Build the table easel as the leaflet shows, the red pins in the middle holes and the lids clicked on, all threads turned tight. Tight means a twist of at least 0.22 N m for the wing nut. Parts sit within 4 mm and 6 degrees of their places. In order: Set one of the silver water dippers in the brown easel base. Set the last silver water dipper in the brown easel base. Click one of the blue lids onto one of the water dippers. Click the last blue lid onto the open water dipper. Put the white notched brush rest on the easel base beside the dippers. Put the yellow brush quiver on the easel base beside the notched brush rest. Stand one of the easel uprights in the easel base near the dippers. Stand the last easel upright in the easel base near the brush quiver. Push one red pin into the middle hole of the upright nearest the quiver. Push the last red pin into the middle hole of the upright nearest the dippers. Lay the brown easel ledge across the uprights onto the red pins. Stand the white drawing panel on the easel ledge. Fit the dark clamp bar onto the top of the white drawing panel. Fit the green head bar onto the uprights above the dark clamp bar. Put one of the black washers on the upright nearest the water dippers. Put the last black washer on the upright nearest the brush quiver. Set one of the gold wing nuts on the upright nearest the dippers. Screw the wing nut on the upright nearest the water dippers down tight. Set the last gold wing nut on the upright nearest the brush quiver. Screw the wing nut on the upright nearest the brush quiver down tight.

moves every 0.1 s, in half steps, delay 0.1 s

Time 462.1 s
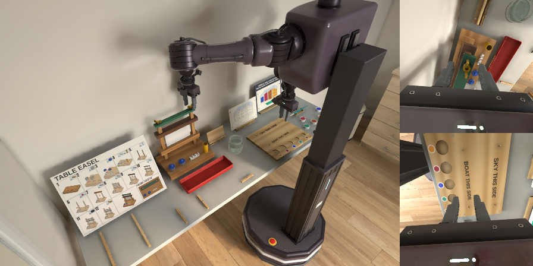C541 R600719521501600501442500582028e619613583 L475686513499600500581501441046e482586445

L504498499500406500500e502504507
L503498499500406500500
L503498499500406500500
L503500499500404500500
L503498499502404501500e497504503
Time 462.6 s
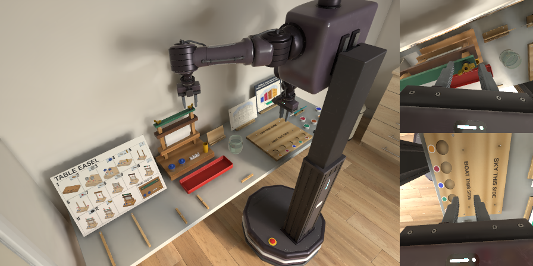C541 R600719521501600501442500582028e619612583 L475686513500600499593501536046e482589445

L503498499502412501500
L504498499500446500500
L504498499500482500500
hold
L503498499500500500460
